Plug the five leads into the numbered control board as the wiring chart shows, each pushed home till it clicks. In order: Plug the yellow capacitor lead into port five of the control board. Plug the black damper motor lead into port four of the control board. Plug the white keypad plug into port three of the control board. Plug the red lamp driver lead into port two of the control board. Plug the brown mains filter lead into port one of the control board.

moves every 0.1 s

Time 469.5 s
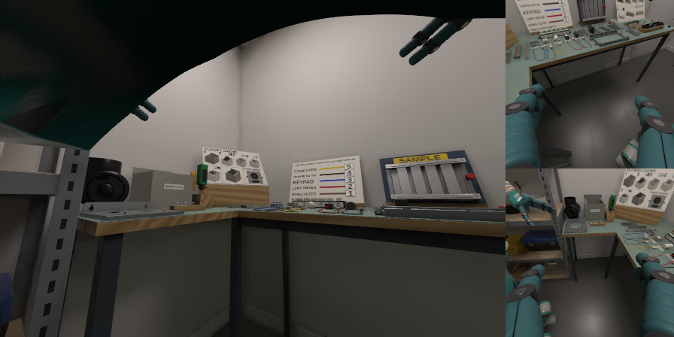C491 R559442298432543560563493577126t500425646i512574647m488574647e630483248 L457459313574551545549506413126t500575645i512426647m488426647e364475255 E523490

Lt500499500i500501500m500501500
L501498500498500497500t500491500i500509500m500509500
L503495501496501492500t500488500i500512500m500512500
L503495502496501492500t500489500i500511500m500511500
L502498501498501496500t500491500i500511500m500511500
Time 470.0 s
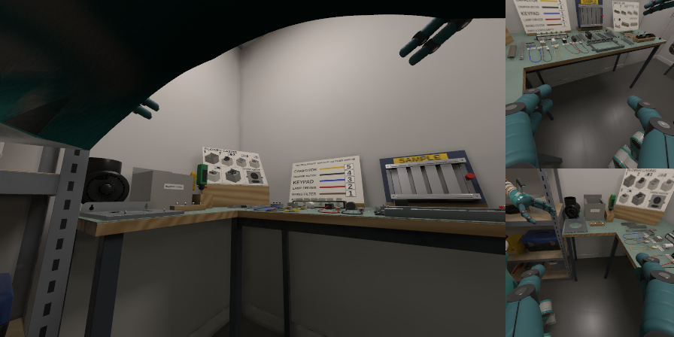C491 R559442298432543560563493577126t500425646i512574647m488574647e630483248 L458458313578546542548497412107t500563646i512438647m488438647e364476256 E523490

L501499500t500493500i500511500m500511500
Lt500494500i500511500m500511500
Lt500494500i500511500m500511500
Lt500494500i500511500m500511500
Lt500493500i500511500m500511500 B503496499
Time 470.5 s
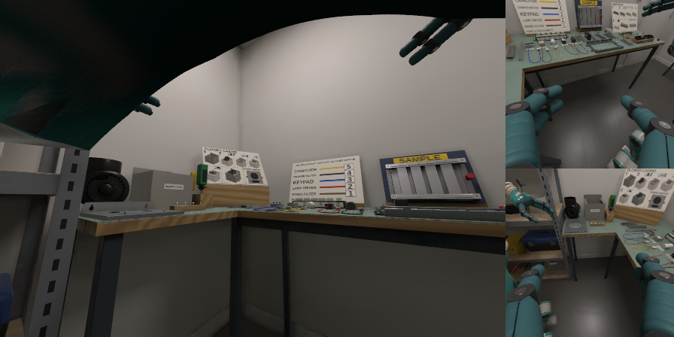C491 R559442298432543560563493577126t500425646i512574647m488574647e630483248 L458457313579546541548497412084t500554646i512453647m488453647e364476256 E523490

Lt500492500i500511500m500511500 B508491497
Lt500491500i500512500m500512500 B514485496
Lt500491500i500512500m500512500 B519480494
Lt500491500i500512500m500512500 B523475493
Lt500491500i500511500m500511500 B526471492
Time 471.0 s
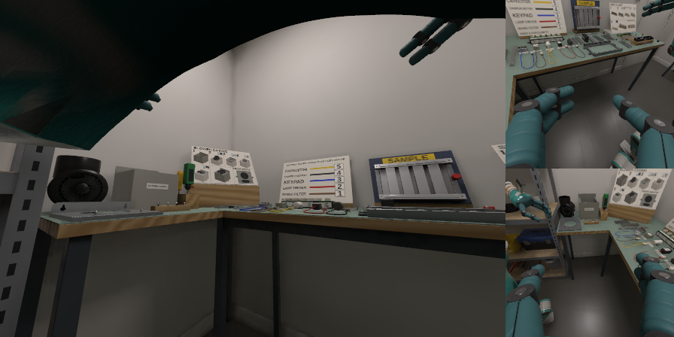C491 R559442298432543560563493577126t500425646i512574647m488574647e628483248 L458457313579546541548497412052t500541646i512471647m488471647e362477255 E523490

Lt500489500i500506500m500506500 B528468491
Lt500488500i500505500m500505500 B530466490
Lt500487500 B532465490
Lt500496499i500505499m500505499 B532464490
Lt500499500i500501500m500501500 B532464489
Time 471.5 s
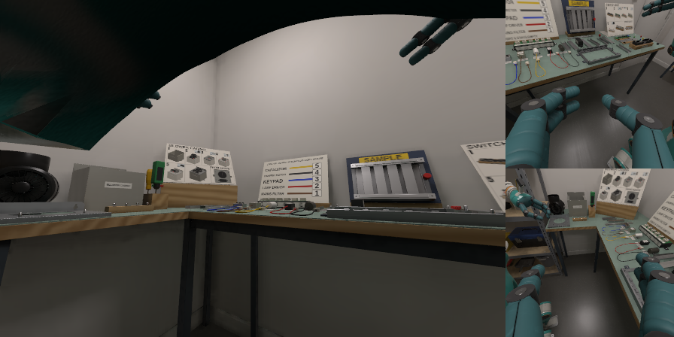C491 R559442298432543560563493577126t500425646i512574647m488574647e627483248 L458457313579546541548497412031t500527646i512479647m488479647e361476254 E523490

Lt500497500 B531466490
B529468491
Li500499500m500499500 B526471492
B522475492
B518480494
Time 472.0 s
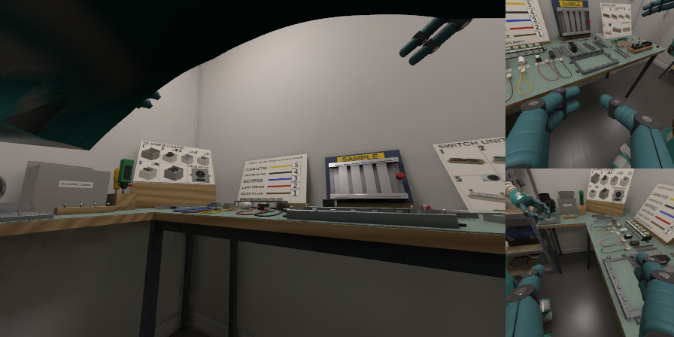C491 R559442298432543560563493577126t500425646i512574647m488574647e628483248 L458457313579546541548497412028t500523646i512478647m488478647e362476255 E523490

B514485495
B510490497
hold
hold
hold
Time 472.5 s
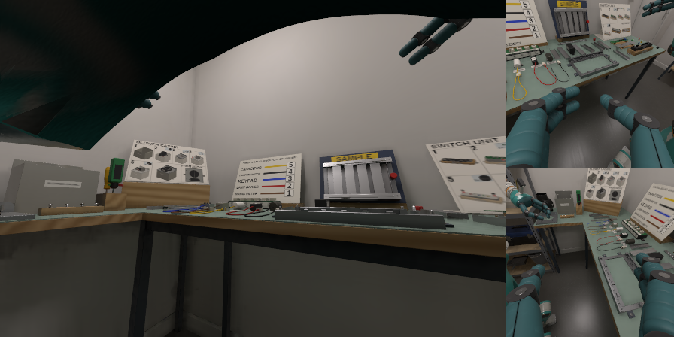C491 R559442298432543560563493577126t500425646i512574647m488574647e630483248 L458457313579546541548497412028t500523646i512478647m488478647e364476256 E523490

R499499500 L499499500
R501496500e501494497 L501496500e500502508
R501490499e502488494 L501490499e500502516
R499484499e501483493 L499485499e501497517
R499480499e500478494 L499480500e501491515
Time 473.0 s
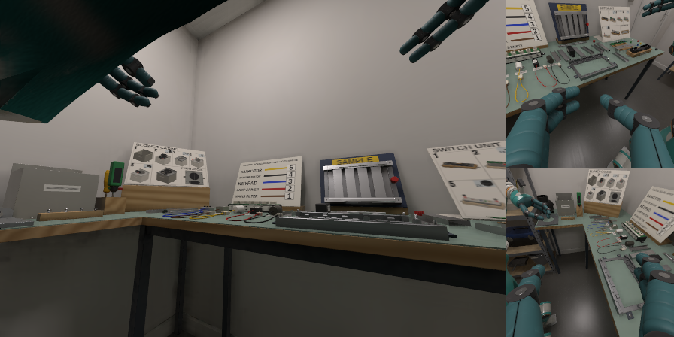C491 R558442297432543560563493577126t500425646i512574647m488574647e630483246 L458457312579546541548497412028t500523646i512478647m488478647e364482261 E523490

R500475499501500500500e500474494 L500475500501500500500e502486515
R500473500e500473496 L500473499e502484517
R500477500e499476497 L500477499e502486513
R500481499e499481497 L500482500e502487508
R500484499e499484496 L500484500e501488505
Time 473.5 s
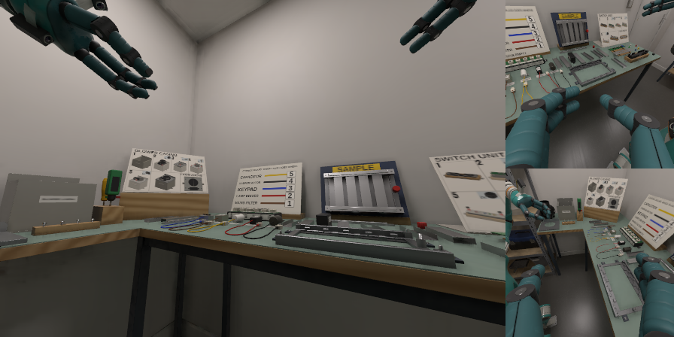C491 R558438296432543560563492577126t500425646i512574647m488574647e630478243 L457454311579545542548498412028t500523646i512478647m488478647e365482267 E523490

R500482500e499481495 L500482499e501485504
R500479500e499477494 L500479499e500482505
R499478499500500499500e499476495 L499478500e501482505
R499482499e499481495 L499482500501500500500e500485502
R500482499501500500500e498482494 L500482499e500485501
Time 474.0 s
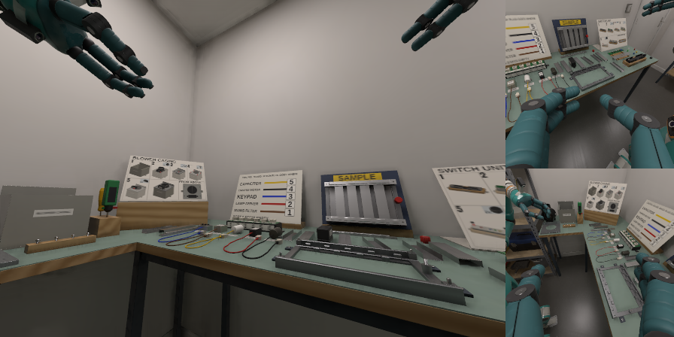C491 R557439294433543560563491577126t500425646i512574647m488574647e628480239 L456455309579545542547499412028t500523646i512478647m488478647e364486268 E523490

R500478499e498479492 L500479499e500481501
R500476499e497474491 L500476499e500478501
R499476499e497474491 L499476499e500478500
R499478499e497476491 L499478499e499479499
R500481500e496479491 L500481499500499500500e499482498
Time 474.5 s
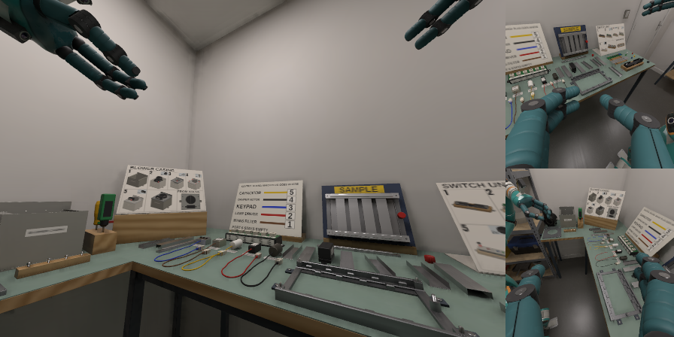C491 R556441292432542560563491577126t500425646i512574647m488574647e626481233 L455457307579545542547499412028t500523646i512478647m488478647e364488267 E523490

R500481500e495479489 L500481499e499481498
R500479500e494477487 L500480500e498479496
R500483501e493479486 L500482501e498478495
R501489503499500500500e493483484 L501487503499500500500e497480493
R502496504e494489487 L501493504499500500500e498487495
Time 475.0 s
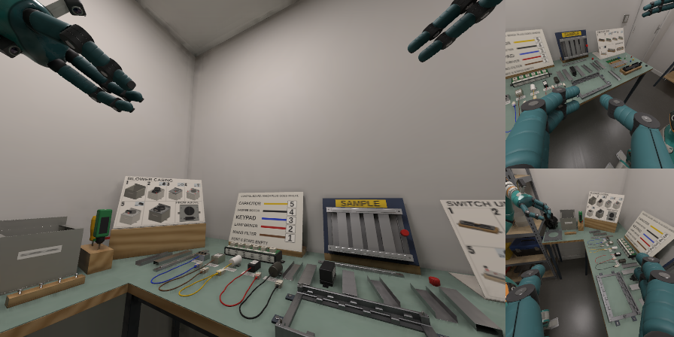C491 R556448291432543560563491577126t500425646i512574647m488574647e622486225 L455464307579545542547498412028t500523646i512478647m488478647e362493264 E523490

R503502505498501501500e497496493 L501501504499500501500e501496501
R502505505 L501503503e502502504
R500500502500500500500 Le502502504
L499497499500500500500
hold
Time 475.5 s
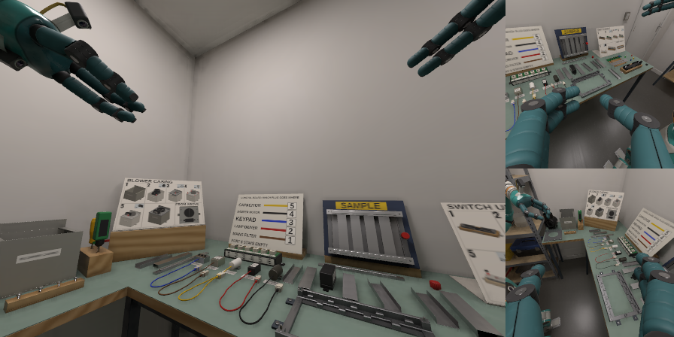C491 R557451293432543559563493577126t500425646i512574647m488574647e621487223 L456466308578547541547497412028t500523646i512478647m488478647e363494265 E523490

E500551
L500499499
hold
hold
hold
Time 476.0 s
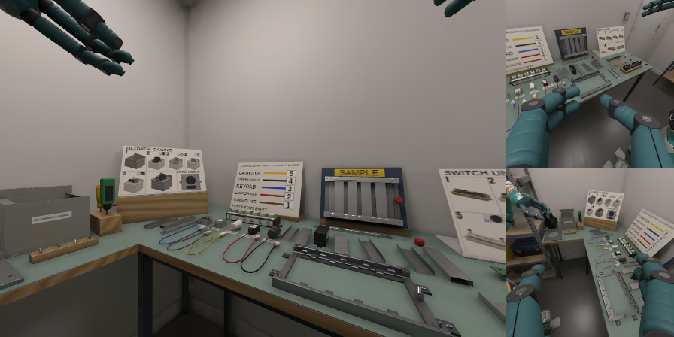C501 R557447291432543560563493577126t500425646i512574647m488574647e621483221 L456462306579546541547497412028t500523646i512478647m488478647e363490263 E523500

hold
R500499499
L501499499500500499500
L503499498499501498500
L507499496497503497500
L511498494495504496500
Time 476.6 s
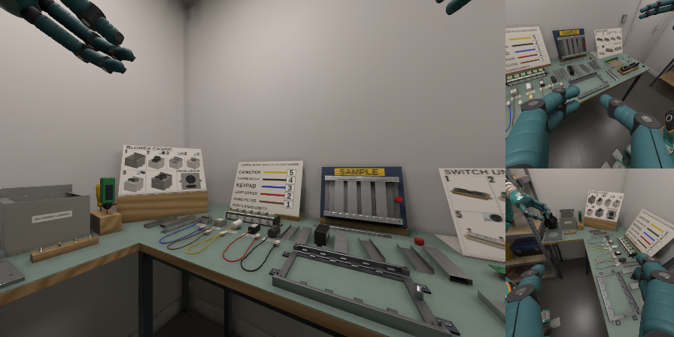C501 R557447291432543560563493577126t500425646i512574647m488574647e621483221 L457462305581545538546494411028t500523646i512478647m488478647e363490263 E523500

L515498493494506494500
L519497490492507492500
L521495488489508490500
L523493487487509489500e505500510
L524491486485510488500e506501512
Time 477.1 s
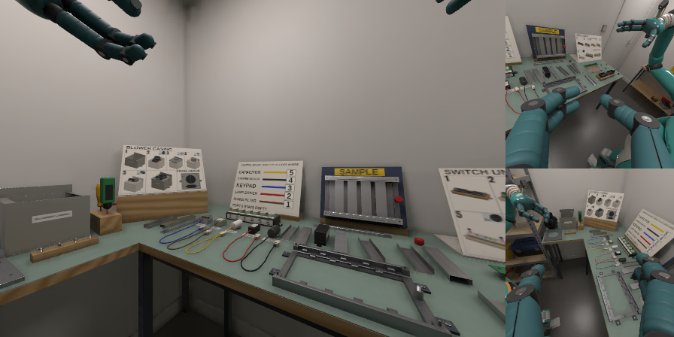C501 R557447291432543560563493577126t500425646i512574647m488574647e621483221 L468460299591537519531472409028t500523646i512478647m488478647e364489266 E523500

L525489486483510486500
L524486487480509485500
L523484489477509485500
L522481493475508485500
L521480498472506484500e507497511
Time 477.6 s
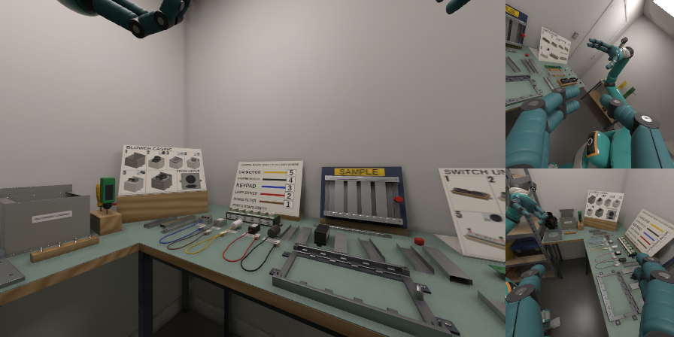C501 R557447291432543560563493577126t500425646i512574647m488574647e621483221 L482451292599513493503434425028t500523646i512478647m488478647e368488273 E523500

L520480505470504484500e507498511
L518481512468502486500e507496511
L517484520465500487500e508495511
L517489529464498488500e506495510
L516496536463495490500e507494510
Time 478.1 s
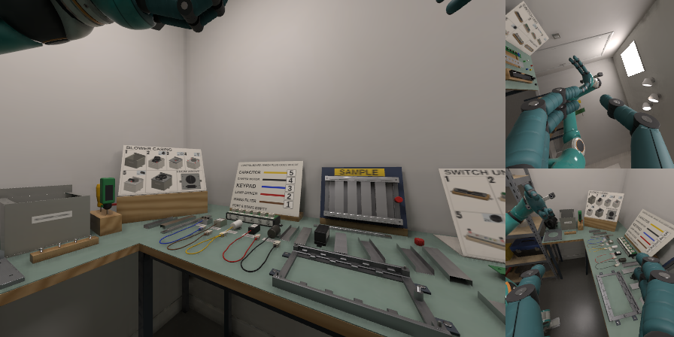C501 R557447291432543560563493577126t500425646i512574647m488574647e621483221 L492442300598481492480404478028t500523646i512478647m488478647e372485279 E523500

L515505543461492492500e507494509
L513513547461490494500e506493508
L510523550461488496500e506491507
L507534553461486498500
L503543553461484501500
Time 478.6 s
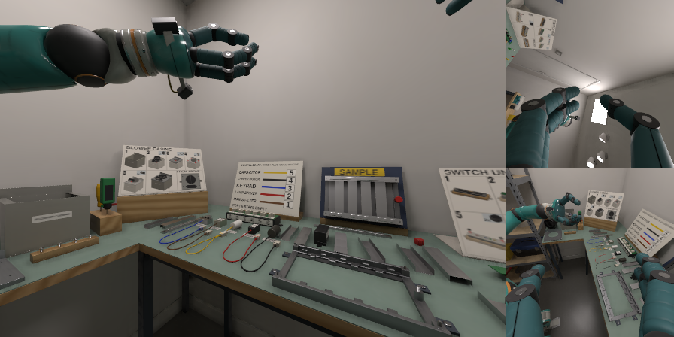C501 R557447291432543560563493577126t500425646i512574647m488574647e621483221 L499451327594478527468416543028t500523646i512478647m488478647e376482284 E523500

L498552552461482503500
L491559549461479504500e506491506
L485566543462477507500e506494507
L480569534464478509500e507493507
L476567523466479511500e506492506
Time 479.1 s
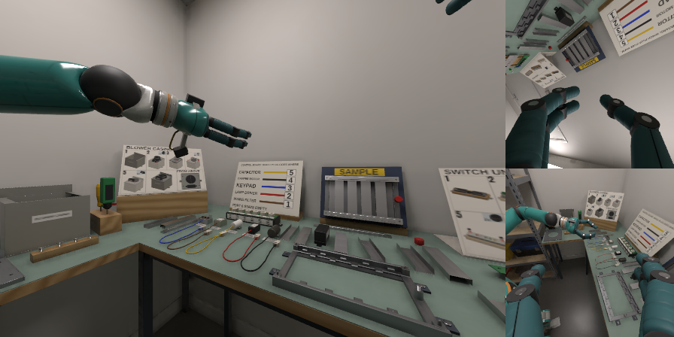C501 R557447291432543560563493577126t500425646i512574647m488574647e621483221 L493485353575520563450457575028t500523646i512478647m488478647e380477288 E523500

L474561512469480512500e505493505
L474558503472483512500e507495506
L474552496474485512500e506495505
L475545490476487513500e506496505
L477536487479489512500e506496505
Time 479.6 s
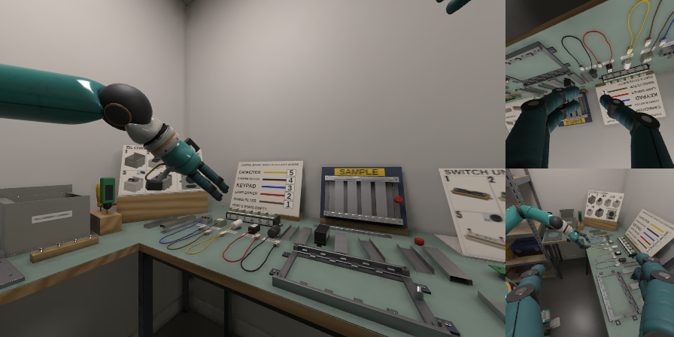C501 R557447291432543560563493577126t500425646i512574647m488574647e621483221 L478517354545567559433482572028t500523646i512478647m488478647e383475290 E523500

L480532485482491511500e506497505
L482526485484493510500e504497504
L485517487487495508500e504497503
L487515488490496507500e503499503
L491509491493497505500e502498502
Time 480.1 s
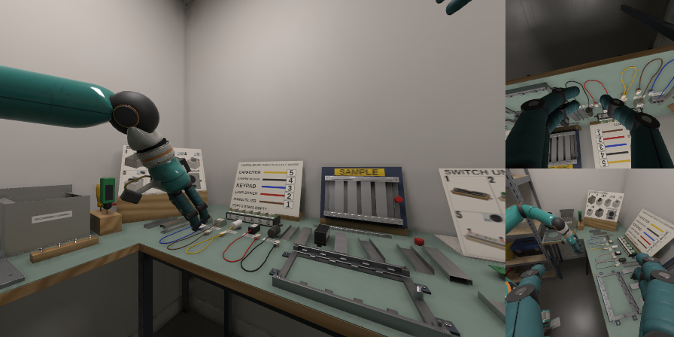C501 R557447291432543560563493577126t500425646i512574647m488574647e621483221 L469530347527586543427489567028t500523646i512478647m488478647e385473292 E523500

L495506494495498503500
L498501498
hold
L500500500
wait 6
B501500500
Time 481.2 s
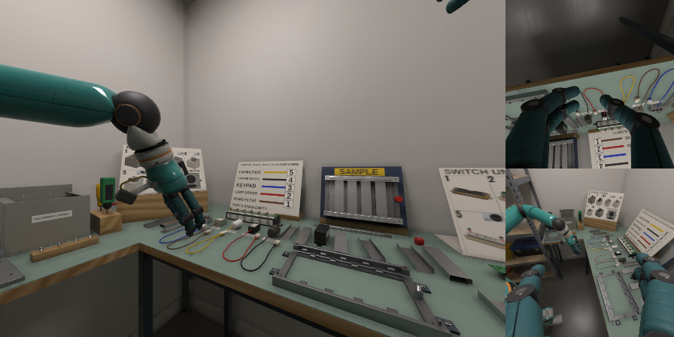C501 R557447291432543560563493577126t500425646i512574647m488574647e621483221 L467531345523589539426490566028t500523646i512478647m488478647e385472292 E523500

B506503499
L501500501 B515509497
B524516494
B533522492
B540527491
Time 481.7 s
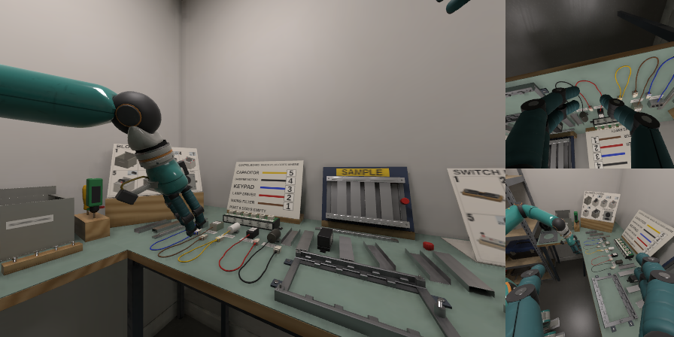C501 R557447291432543560563493577126t500425646i512574647m488574647e622483219 L467531345523589539426490566028t500523646i512478647m488478647e385473289 E523500

B546531490
B549533490
B550534489
B550533489
B548532489
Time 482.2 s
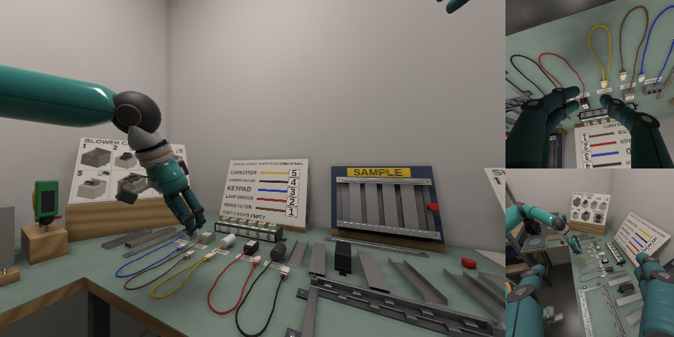C501 R557447291432543560563493577126t500425646i512574647m488574647e622483218 L467531345523589539426490566028t500523646i512478647m488478647e385473288 E523500

B545530490
B539526491
B531521493
B522515495
B513509497
